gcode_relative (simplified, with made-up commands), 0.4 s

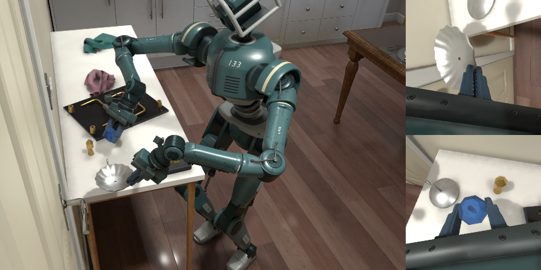R 511 -181 92, 64 5 -76, 8 -100 0, 42. L 601 100 126, 44 -50 -74, -49 56 -67, 4. Base. Camera 1119 964 1066, -55 -58 -60, -75 67 4

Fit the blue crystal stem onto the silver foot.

T1 G91 G1 X20.0 Y38.5 Z16.2 A-0.4 B1.1 C15.4 S34.7
T2 G91 G1 X0.0 Y0.0 Z0.0 A0.0 B0.0 C0.0 S0.0
